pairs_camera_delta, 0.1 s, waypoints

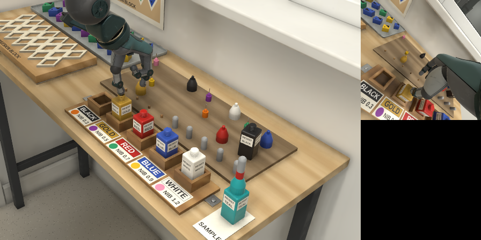R -102 -75 973, -8 82 56, 73 -33 60, 27, tips 14 17 123, 15 75 126, 7 43 74. Camera 606, 6 -81 -58

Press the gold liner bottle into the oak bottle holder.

position x=-2 y=+16 z=+10 rotation rx=+0.6 ry=+0.3 rz=-0.7 grip=-1 thumb thumb_x=+1 thumb_y=+1 thumb_z=+1 index index_x=+0 index_y=+1 index_z=+0 middle middle_x=+0 middle_y=+0 middle_z=+0
